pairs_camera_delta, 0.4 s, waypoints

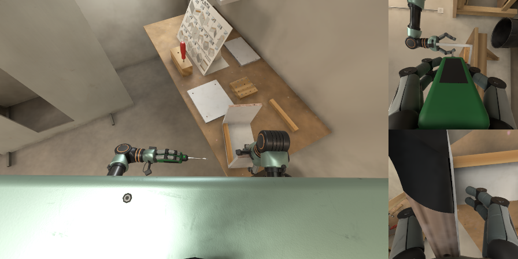R 234 136 694, 0 42 91, -2 -91 42, 46, tips 0 -32 145, 12 31 147, -12 31 147. L -71 124 699, 100 7 -3, 0 43 91, 35, tips 0 26 144, 12 -27 146, -12 -26 146. Base. Camera 786, 0 -42 -91

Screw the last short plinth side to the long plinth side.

R: position x=+14 y=-6 z=-11 rotation rx=-0.1 ry=-0.4 rz=-0.9 grip=-1 thumb thumb_x=+0 thumb_y=+0 thumb_z=+0 index index_x=+0 index_y=+0 index_z=+0 middle middle_x=+0 middle_y=+0 middle_z=+0 | L: position x=+0 y=+0 z=+0 rotation rx=+0.0 ry=-0.1 rz=+0.1 grip=-15 thumb thumb_x=+0 thumb_y=-42 thumb_z=-25 index index_x=+0 index_y=+33 index_z=-13 middle middle_x=+0 middle_y=+34 middle_z=-15 | base forward=+0 left=+0 turn_left=+0.0
